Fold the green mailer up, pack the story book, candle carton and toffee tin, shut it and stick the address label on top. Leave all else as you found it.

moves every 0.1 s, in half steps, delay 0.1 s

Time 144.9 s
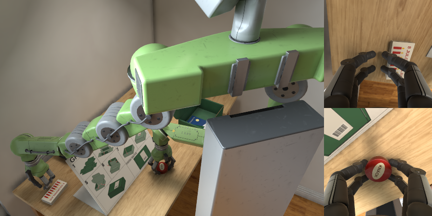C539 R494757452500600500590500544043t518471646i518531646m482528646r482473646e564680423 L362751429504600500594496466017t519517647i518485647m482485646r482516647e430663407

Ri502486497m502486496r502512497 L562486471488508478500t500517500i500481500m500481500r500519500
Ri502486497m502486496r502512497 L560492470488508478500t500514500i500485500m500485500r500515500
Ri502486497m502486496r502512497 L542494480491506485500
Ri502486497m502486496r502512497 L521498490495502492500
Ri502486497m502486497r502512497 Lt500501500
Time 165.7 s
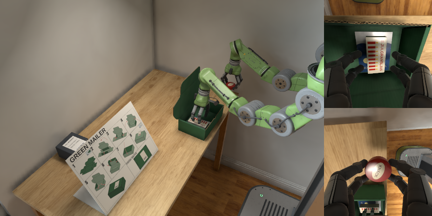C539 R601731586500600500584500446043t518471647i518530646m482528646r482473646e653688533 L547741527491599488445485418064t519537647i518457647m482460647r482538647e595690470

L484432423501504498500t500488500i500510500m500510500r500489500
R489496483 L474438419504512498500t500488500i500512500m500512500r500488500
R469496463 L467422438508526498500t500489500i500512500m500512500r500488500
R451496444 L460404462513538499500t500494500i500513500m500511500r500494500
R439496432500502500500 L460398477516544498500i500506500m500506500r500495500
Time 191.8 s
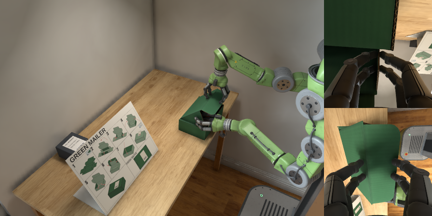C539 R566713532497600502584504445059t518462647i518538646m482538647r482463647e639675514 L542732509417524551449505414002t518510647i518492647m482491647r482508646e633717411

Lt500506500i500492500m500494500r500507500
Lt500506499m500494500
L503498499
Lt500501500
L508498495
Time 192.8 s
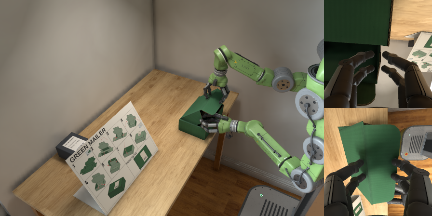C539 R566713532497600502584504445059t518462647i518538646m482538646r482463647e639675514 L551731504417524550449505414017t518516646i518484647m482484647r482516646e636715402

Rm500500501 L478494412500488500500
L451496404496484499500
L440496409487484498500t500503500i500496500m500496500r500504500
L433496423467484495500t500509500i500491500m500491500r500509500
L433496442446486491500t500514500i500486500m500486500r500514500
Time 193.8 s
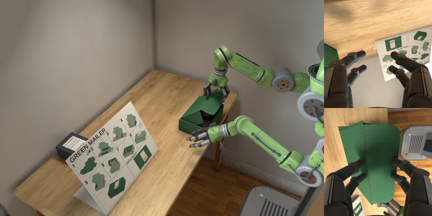C539 R566713532497600502584504445060t518462647i518538646m482538647r482463647e639675514 L530730471417553515460461417054t518535647i518465647m482465647r482535646e639712411

L482496498449522462500
Rm500500499 L490498505453530458500
L495498511459536457500
L499498516467542455500
L502498523475546455500
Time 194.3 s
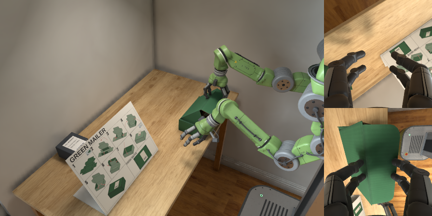C539 R566713532497600502584504445060t518462647i518538646m482538646r482463647e639675514 L527731471441581501429450450055t518536647i518464647m482464647r482536646e621707426

L505498529482550457500
L509498534490554460500
L508498539497556460500
L506500542502558463500
L504500545511560469500
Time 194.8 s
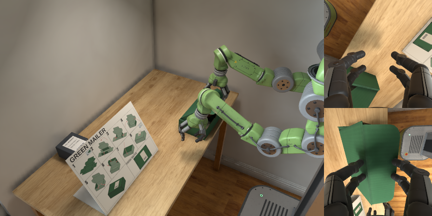C539 R566713532497600502584504445060t518462647i518538646m482538646r482463647e639675514 L528731479477597507403477495055t518536647i518464647m482464647r482536646e604697436

L503500540515554474500
L503498525511534483500
Rm500500501
hold
L504500498502500501500
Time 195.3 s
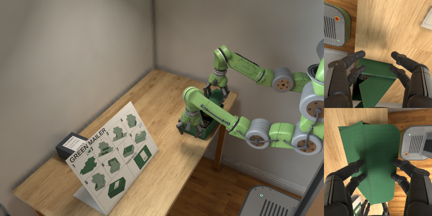C539 R566713532497600502584504445060t518462647i518538646m482538646r482463647e639675514 L529732487501598519405495530055t518536647i518464647m482464647r482536646e594691440

hold
hold
hold
hold
L500498500
R503498502m500500499
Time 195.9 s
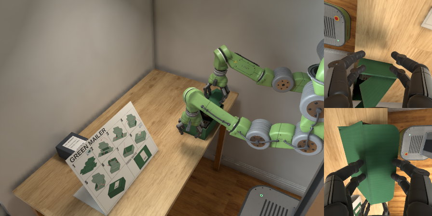C539 R566713532497600502584504445060t518462647i518538646m482538647r482463647e639675514 L529732487500598519405495530055t518536647i518464647m482464647r482536646e594691439

hold
hold
hold
L503500521511524490500
L505504544519544481500e456474519
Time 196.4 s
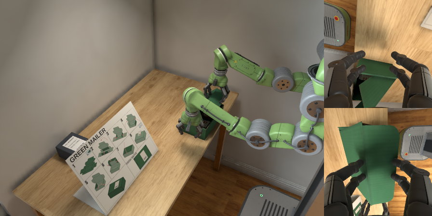C539 R566713532497600502584504445060t518462647i518538646m482538646r482463647e639675514 L529732488501598520405495531055t518536647i518464647m482464647r482536646e594691440

L512512558518542483500e459478526
L525522561512528489500e479492525
L530532553508514495500
L527534539
R504498498 L516534520502500501500
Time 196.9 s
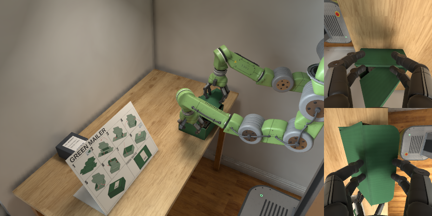C539 R566713532497600502584504445060t518462647i518538646m482538646r482462647e640675514 L534737502518594528416500555056t518536647i518464647m482464647r482536646e588688444

L507530507
L503524499
Rr500500499 Lr500501501
hold
Rr500501499 Lm500502502
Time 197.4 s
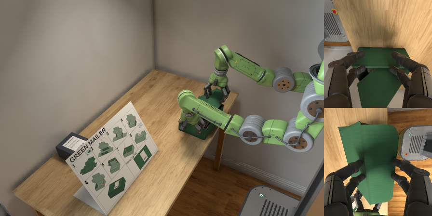C539 R567713532497600502584504445061t518462647i518538646m482538646r482461647e639675514 L535739504519594530416499555056t518536647i518464647m482463645r482535646e588690445

Rr500501500 Lr500502502
hold
R499502502 Lm500503502r500503502
Rt500501500 Lm500504502
Lr500504502
Lm500504502
L506524499m500504502
Lr500505501
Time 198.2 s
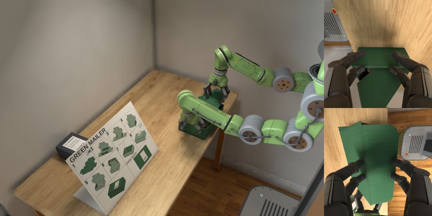C539 R566713532497600502584504445060t518462647i518538646m482538646r482462646e639675514 L535739503519593530416499555056t518536647i518464647m482463646r482535647e588690445

R499500504t500503500i500496500m500497500r500503500 Lm500505502
R498498506t500507499i500490499m500490499r500510499 Lr500505501
R495502508t500506499i500492499m500492499r500508499
R493514507501500503500t500501500i500499500m500499500r500502500 Lr500505501
R494526506502500504500t500494501i500508501m500508501r500493501
R494530506505500508500t500491501i500510501m500511501r500490501
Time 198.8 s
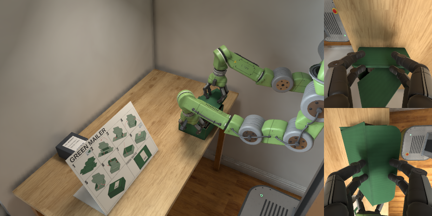C539 R565714533496600503584505445050t518466646i518533646m482532646r482468646e638676515 L535739503520593530416500555056t518536647i518464647m482464647r482535647e588690445

R491530506505500508500t500496501i500506501m500505501r500494501 Lr500505501
R490530508506500509500t500495500i500508500m500506500r500493500
R490528508506500509500i500507500m500504500r500496500 Lm500504501
R490528508507500512500t500496499m500504500 L504524501496500502500r500505501
R489524510507500512500t500499500
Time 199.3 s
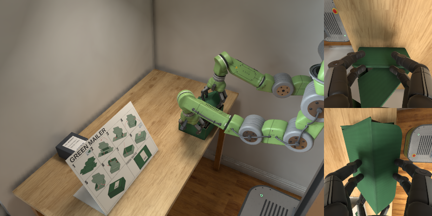C539 R563721534489599507583513446071t518457647i518545647m482543646r482457647e640683514 L535739503520593530416500555056t518536647i518464647m482464647r482536647e588690445

R488520511507500512500 Lr500505501
R486516510506500509500
R489514510506500509500i500499500 Lr500505501
R489512510506500509500i500498500m500498501
R490510508i500497500m500497501
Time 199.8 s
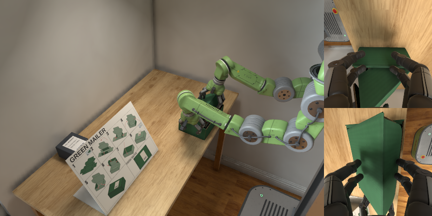C539 R560725536481597512582523447075t518457647i518547647m482546646r482457647e643689513 L535739503520593530416500555056t518536647i518464647m482464647r482536647e588690445

R493512507 Lm500503501
R497522505499500497500i500496500m500496501
R501530503496500495500i500496500m500495500
R502532501494500494500i500496500m500495500
R502532501495500492500i500496500m500495500
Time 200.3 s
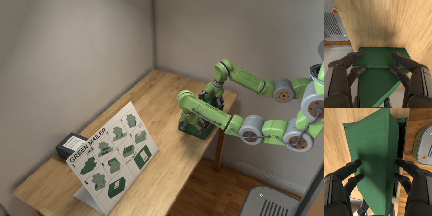C539 R560729537482598512582522447073t518456647i518545646m482546647r482456647e643690513 L535739503520593530416500555056t518536647i518464647m482464647r482536646e588690445

R502536501494500491500i500497500m500497500r500502500
R508530498493500488500t500501500i500498500m500499500r500501500 Lm500502501
R518514490489500483500t500499500i500501500m500499500
R525504488489500481500m500501500r500500501 L502524501r500504501
R525506488487500480500t500501500i500501500m500501500r500502500 Lm500502501
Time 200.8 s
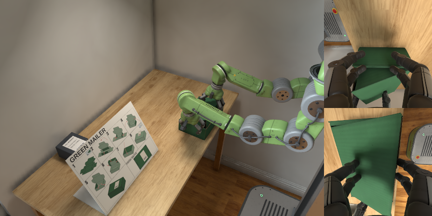C539 R562733535490599507583512446079t518452647i518546646m482546647r482451646e641690514 L535739503519593530416500555056t518536647i518464647m482464646r482536646e588690445

R523512486486500481500t500501500i500502500m500503500r500502500
R520512487488500482500t500499500i500503500m500504500r500502500
R517516489490500486500i500503500m500502500
R513520492495500490500r500504501
R510524495497500493500r500506501 Lr500506502
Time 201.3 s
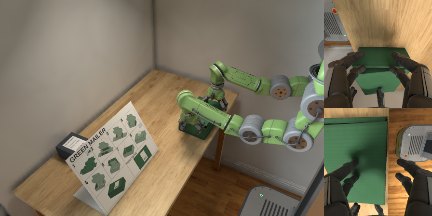C539 R567735532502600498584497446083t518450646i518549646m482549647r482446646e639687515 L535739503520593530416500555056t518536647i518464647m482463646r482535646e588690445

R507524497498500496500r500507501
R503522499r500508501
R503520499 Lm500504502
R503522499r500507501
R503524499
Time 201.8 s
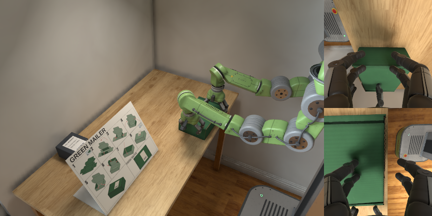C539 R568738532501600498584498445083t518450646i518550646m482549647r482448646e640688515 L535739503519593530416499555056t518536647i518464647m482464646r482536647e588690445

R503518499r500508502 Lr500506501
R504508498 Lm500502501
R504502498t500499501r500508502 Lr500505501
R503504499r500509502 Lm500502501
Rr500509501 Lm500502501
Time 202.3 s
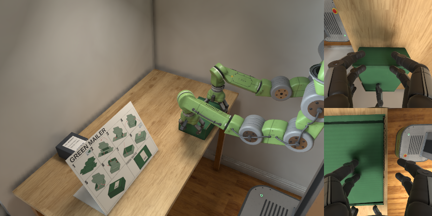C539 R568738531502600498584497445084t518450647i518550646m482549647r482449647e640688515 L535739503520593530416500555056t518536647i518464647m482464647r482536647e588690445

hold
hold
R502470501 L502488497
R503438509501500496500t500502499i500497500m500498499r500506500 L504456491495506504500t500497500i500503500m500504501r500500501
R509432544516494498500t500508499i500491500m500493499r500504499 L510434485493526510500t500495500i500505500m500506500r500491500
R523456579529488500500t500511499i500488500m500489499r500507499 L525440473492546516500t500495500i500505500m500507499r500488499
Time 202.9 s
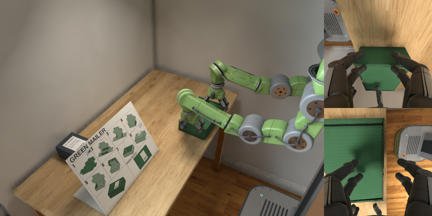C539 R568732532504600498584496446083t518451647i518549646m482549647r482456647e639684515 L535736503519594529417500556055t518535647i518465647m482466648r482539648e588689445

R531480606539484499500t500510500i500488500m500488500r500512499 L534456470490556520500t500495500i500505500m500506499r500494499
R532496619542482498500t500509500i500488500m500488500r500512500 L537470469490560520500t500495500i500506500r500495499
R531502625545480496500t500511500i500488500m500488500r500512500 L536480471491564518500i500506499m500506499r500494499
R525498626548478496500t500512500i500488500m500488500r500512500 L531484470491564518500t500489497i500516495m500517495r500482495
R525488623549476494500t500512500i500490500m500489500r500505500 L531484470490562520500t500498499i500504499m500503499r500497499
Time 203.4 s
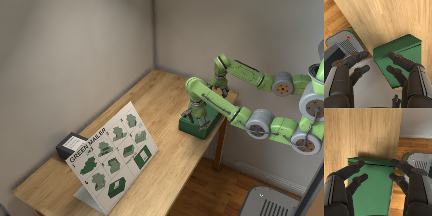C539 R574726559503596529591510459050t518466646i518532647m482533646r482470647e643684517 L542725495514598514453494588038t518527647i518473647m482474646r482527646e595681444

R525480623550474492500t500505500i500495500m500496500r500505500 L534482470490562520500t500501500i500497501m500495501r500504501e540492486
R526470622553472489500i500499500r500501500e526518505 L536482471489560517500e538504486
R522462620554470487500t500505499i500492498m500492499r500510498e526518505 L532484473490554515500t500502501
R514456614555466485500t500502500i500498500m500498500r500501500e515508503 L518488483493534510500e520510491
R511456607554464483500t500504499i500493499m500494499r500506499 L507498493498514503500
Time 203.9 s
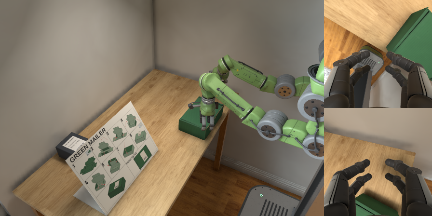C539 R579720592499575567598514487030t518477646i518523646m482523646r482478646e649689519 L549721488501600501504499600035t518525646i518475646m482474646r482526646e606680439

R503450598555462481500t500499501i500502501m500502501r500497501
R498450584555462478500
R490452570551462476500
R486456558550460475500
R481462547548458474500
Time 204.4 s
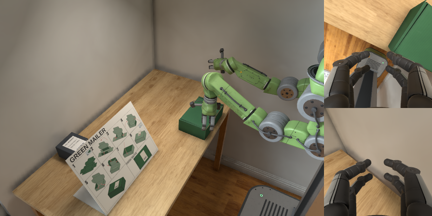C539 R579707617483540590598494521027t518478647i518521646m482522647r482479646e655693520 L550721487500600500511500599036t518526646i518474646m482474646r482526646e606681439

R476470537546458470500
R469478525544456469500
R465488513541456470500
R465502503538454467500
R464512496536454466500
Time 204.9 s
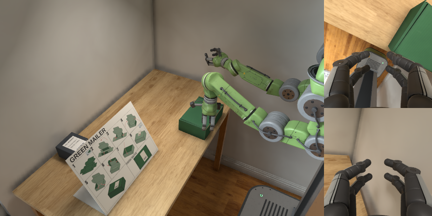C539 R571699626456513589578457544027t518478647i518521647m482522647r482478647e659696522 L550721487500600500510500599036t518526646i518474646m482474646r482526646e606681439

R469518492531458470500
R474522488524464475500
R478524486522466476500
R481532481521466475500
R482542476520464473500
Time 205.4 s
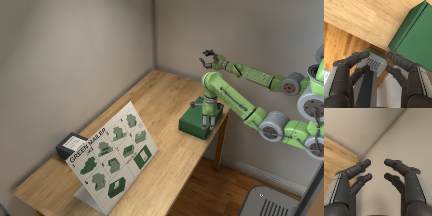C539 R563704624431507572546428551027t518478647i518521647m482522647r482478647e660687525 L550721487500600500510500599036t518526646i518474646m482474646r482526646e606681439

R484552470520460473500
R488566464521454468500
R496578459518452464500
R501574462515456467500
R504558472511466476500
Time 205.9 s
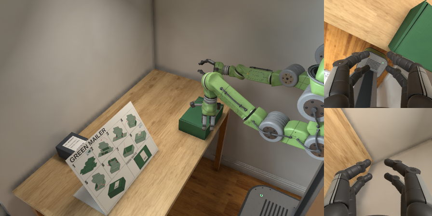C539 R559719615412516545507411546027t518478647i518521647m482522647r482478647e659680531 L550721487500600500510500599036t518526646i518474646m482474646r482526646e606681439

R504530483506482487500
hold
hold
hold
hold
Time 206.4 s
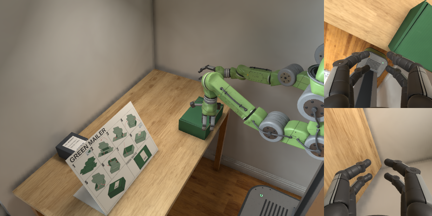C539 R559727611409525532490409541027t518478647i518521647m482522647r482478647e659681534 L550721487500600500510500599036t518526646i518474646m482474646r482526646e606681439

hold
R499496497
L502500497
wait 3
L501498498 B501500502
B506499509
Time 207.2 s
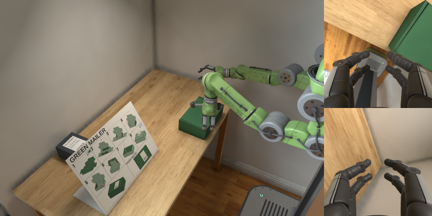C539 R559726611409525533490409541027t518478647i518521647m482522647r482478647e659681533 L550721487500600500510500599036t518526646i518474646m482474646r482526646e606681439

B513497520
B520496532
B527494543
B533493553
B539493562
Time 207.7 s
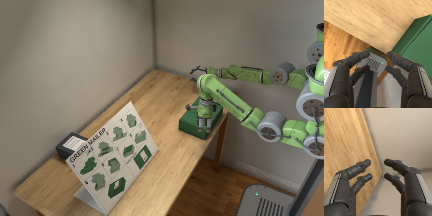C539 R541726606406524525487409540027t518478647i518521647m482522647r482478647e647681538 L542721482500600500502500600036t518526646i518474646m482474646r482526646e602681439

B543493570
B547492575
B550491580
B552491583
B552492584
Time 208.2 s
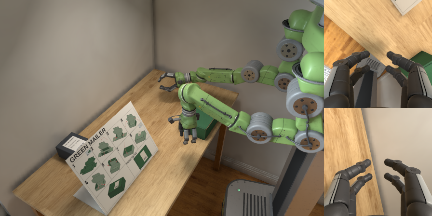C539 R489726584403525501477409535027t518478647i518521647m482522647r482478647e609681544 L521721464500600500477500597036t518526646i518474646m482474646r482526646e590681437

B552492583
B550492580
B548492576
B544492571
B540493564
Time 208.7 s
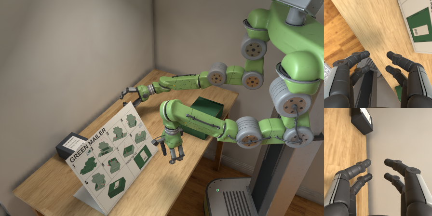C539 R437727543407525473468409527027t518478647i518521647m482522647r482478647e564681538 L503721437500600500450500587036t518526646i518474646m482474646r482526646e577681431

B534493555
B528494545
B521495535
B514497524
B507499512
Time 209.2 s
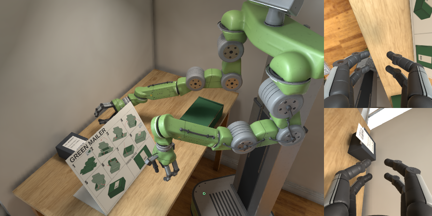C539 R412727509414525456463409521027t518478647i518521647m482522647r482478647e538681528 L496721417500600500435500576036t518526646i518474646m482474646r482526646e570681425

hold
hold
hold
hold
hold
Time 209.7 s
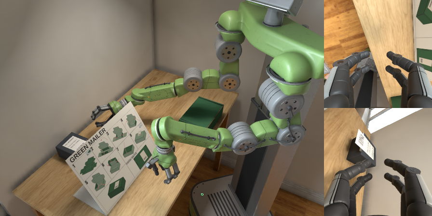C539 R410726505415524454463409520027t518478647i518521647m482522647r482478647e535681527 L497721415500600500433500575036t518526646i518474646m482474646r482526646e570681424

hold
hold
hold
hold
hold
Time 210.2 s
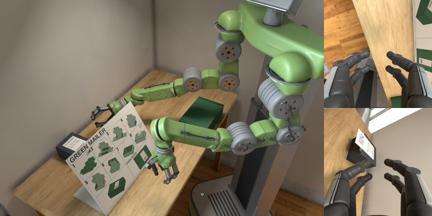C539 R410727505415525454463409520027t518478647i518521647m482522647r482478647e535681527 L496721415500600500433500575036t518526646i518474646m482474646r482526646e570681425

R504516479487478498500
R506536458473458497500
R504544446469450496500
R502542442473456497500
R495534442484472499500
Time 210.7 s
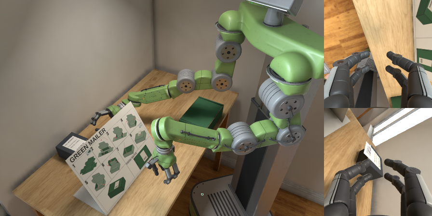C539 R411732497428518433456413524027t518478647i518521647m482522647r482478647e524685530 L496721415500600500433500575036t518526646i518474646m482474646r482526646e569681425

R493524445493488500500
R497510465
R502502487
hold
hold
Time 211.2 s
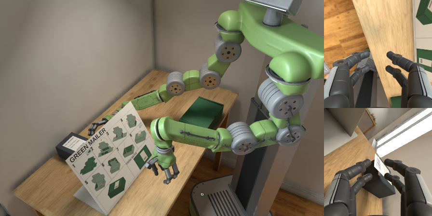C539 R410738486437513424453415525027t518478647i518521647m482522647r482478647e514688529 L496721415500600500433500575036t518526646i518474646m482474646r482526646e570681425

hold
hold
R491498477t500503499i500497499m500496499r500503499
R479498455500498500500t500507498i500492498m500491498r500508498
R474500445t500502499i500498499m500497499r500502499
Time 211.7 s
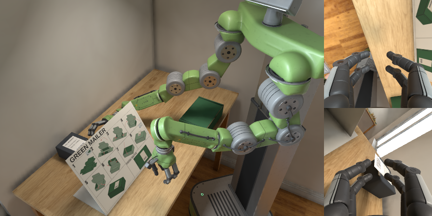C539 R409738485437513424453415525027t518479647i518521646m482521647r482479646e513688528 L496721415500600500433500575036t518526646i518474646m482474646r482526646e570681425

R474500448t500499501i500501501m500501501r500499501
R479500455t500497501m500504501
R484496466
R494498480
Re514528497 Le496498499
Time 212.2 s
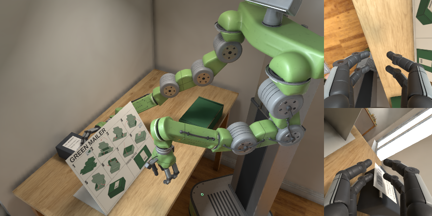C539 R402739473438513423453415524024t518480647i518519647m482520647r482480647e505686522 L496721415500600500433500575036t518526646i518474646m482474646r482526646e570681425

hold
Rt500503500i500497500m500497500r500503500
Rt500505500i500495500m500495500r500505500
Rt500505500i500495500r500505500
Rt500505500i500495500m500495500r500505500
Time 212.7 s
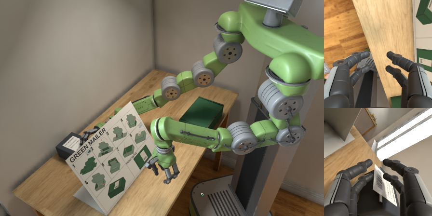C539 R402739472438513423453415524019t518482647i518517647m482518647r482482647e507690522 L496721415500600500433500575036t518526646i518474646m482474646r482526646e570681425

Rt500505500i500495500m500495500r500505500
Rt500505500i500495500m500495500r500505500
Rt500505500i500495500m500495500r500505500
Rt500505500i500494500m500495500r500505500
Rt500505500i500494500m500495500r500506500
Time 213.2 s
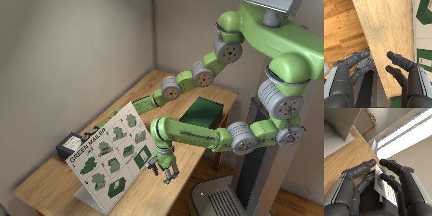C539 R402739472438513423453415524004t518490647i518510647m482511647r482490647e507690522 L496721415500600500433500575036t518526646i518474646m482474646r482526646e570681425

Rt500504500m500495500
Rt500502499i500496498m500496498r500504498
Rt500502498i500495497m500495497r500505497
hold
hold
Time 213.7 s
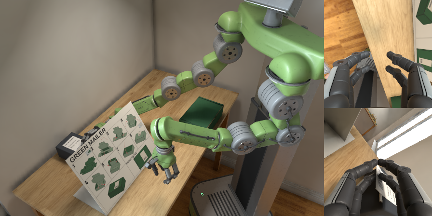C539 R402739472438513423453415524000t518493647i518506647m482508647r482493647e507690522 L496721415500600500433500575036t518526646i518474646m482474646r482526646e570681425

Rr500504498
hold
hold
R506498502
hold
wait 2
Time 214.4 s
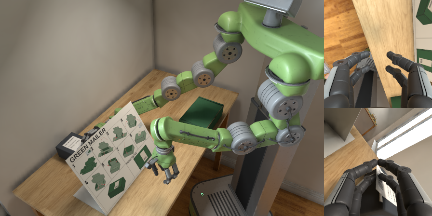C539 R402739472438513423453415524000t518493646i518506646m482508646r482493646e507690522 L496721415500600500433500575036t518526646i518474646m482474646r482526646e570681425

R507488500
R511480498
R517472496501500503500t500503499
R518466495
R516460494502500504500e534512498
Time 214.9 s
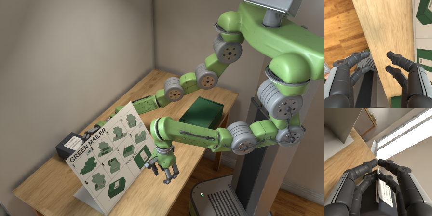C539 R404735472437513423453415524000t518493646i518506646m482507646r482494646e511691522 L496721415500600500433500575036t518526646i518474646m482474646r482526646e570681425

R513458494503500507500
R508450498503500509500
R503442502505500510500t500502499
R500436507505500510500
R499442509505500510500i500497498
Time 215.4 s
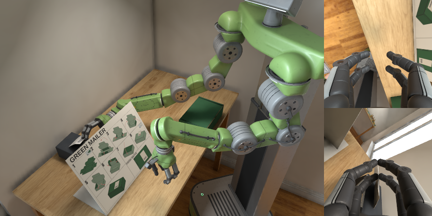C539 R405723471436511424459411521000t518493646i518506646m482507646r482494646e519693522 L496721415500600500433500575036t518526646i518474646m482474646r482526646e570681425

R499462504
hold
hold
hold
hold
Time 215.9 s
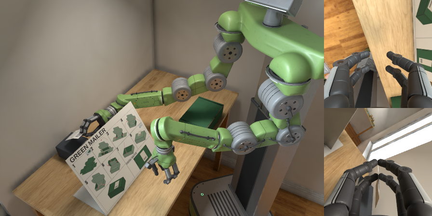C539 R405717472436511424462409519000t518493646i518506646m482507646r482494646e521692522 L496721415500600500433500575036t518526646i518474646m482474646r482526646e570681425

hold
hold
Ri500496499
hold
hold
